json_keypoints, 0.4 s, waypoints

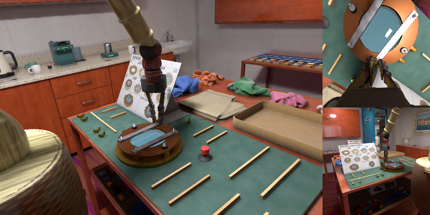R 566 87 90, 0 0 -100, -65 76 -1, 16. Base. Camera 109 -586 487, 53 75 -40, 79 -61 -8
{"arm": {"points": [565.8, 87.7, 209.9, 577.8, 73.5, 90.0, 554.7, 100.8, 89.7]}, "base": [0.0, 0.0, 0.000]}

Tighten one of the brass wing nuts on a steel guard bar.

{"arm": {"points": [566.3, 87.5, 209.4, 580.6, 69.3, 89.5, 551.9, 104.4, 89.3]}}
